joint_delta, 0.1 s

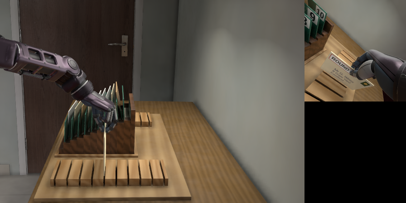R joints 111 58 -124 111 -126 49 -109, 542 -230 163, 7 1 -100, 100 -1 7, 0, tips 13 34 104, 19 45 105, 5 46 105, -9 36 47, -18 35 43. Torso joints 653. Base. Camera 574 -1237 521, 10 96 -26, 100 -9 4

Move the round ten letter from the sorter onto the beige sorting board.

R500502500500501497499500t501512496i499493497m500496498r500499500l500500500 B500500500
